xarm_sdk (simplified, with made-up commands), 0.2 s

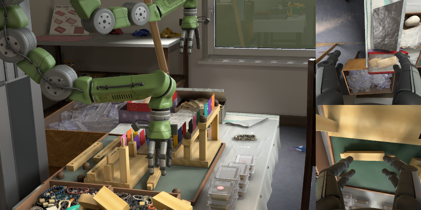R 512 -103 50, 2 -12 -99, -15 98 -12, 70, tips 18 -43 147, 18 43 147, -18 43 146, -18 -43 146. L 383 668 294, 0 0 -100, 0 -100 0, 126, tips 18 74 147, 18 -74 147, -18 -74 147, -18 74 147. Base. Camera 980 -1340 621, -34 90 -27, 94 35 -3
right.set_servo_cartesian([511.9, -102.9, 50.4, -173.0, -0.1, -171.3])
right.set_gripper_position(474)
right.move_thumb(18.4, -43.3, 146.7)
right.move_index(18.4, 43.0, 146.5)
right.move_middle(-18.4, 42.9, 146.5)
right.move_ring(-18.4, -42.6, 146.4)
left.set_servo_cartesian([382.9, 667.6, 293.7, 179.9, 0.1, 0.0])
left.set_gripper_position(850)
left.move_thumb(18.4, 74.0, 146.6)
left.move_index(18.4, -74.1, 146.5)
left.move_middle(-18.4, -74.1, 146.5)
left.move_ring(-18.4, 74.1, 146.5)
base.move(0.0, 0.0, 0.0)

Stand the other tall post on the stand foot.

right.set_servo_cartesian([512.0, -101.4, 56.8, -172.9, -0.1, -171.3])
right.set_gripper_position(467)
right.move_thumb(18.4, -43.7, 146.7)
right.move_index(18.4, 42.2, 147.3)
right.move_middle(-18.4, 43.5, 146.7)
right.move_ring(-18.4, -43.2, 146.8)
left.set_servo_cartesian([382.7, 667.7, 293.8, 179.9, 0.1, 0.0])
